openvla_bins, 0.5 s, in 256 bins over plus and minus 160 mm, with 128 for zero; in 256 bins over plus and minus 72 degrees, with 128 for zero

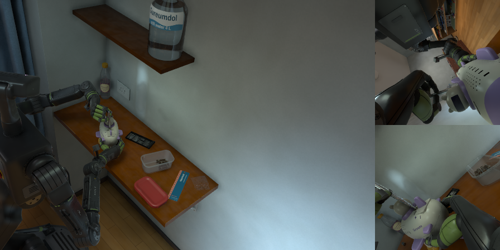R -389 76 1728, -31 -54 78, 94 -6 33, 73, tips 16 3 125, 21 92 126, 4 90 125, -12 85 121, -28 104 102. L -370 -31 1649, 89 45 -6, 32 -51 80, 0, tips 14 -39 105, 19 -55 108, 7 -45 62, -10 -44 55, -22 -42 51. Base. Camera 1271, 14 -77 -62

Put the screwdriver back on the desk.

128 128 128 128 128 128 154 128 128 128 128 128 128 128 128 128 128 128 128 128 128 128 130 121 123 141 98 97 0 128 132 133 127 126 132 128 128 128 128 128 128 128 128 128 128 128 128
